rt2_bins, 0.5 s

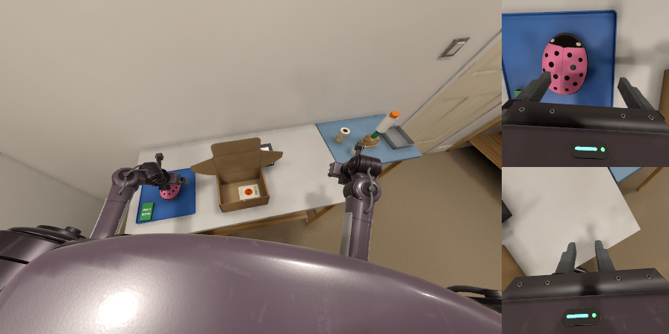R 501 -296 995, 38 -5 -92, -14 -99 0, 30. L 420 419 888, 27 9 -96, 20 -98 -3, 110. Base. Camera 122 11 1606, 52 7 -85, 13 -99 0

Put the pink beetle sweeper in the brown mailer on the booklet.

0 128 128 128 128 128 128 185 130 162 121 148 128 126 0 128 128 128
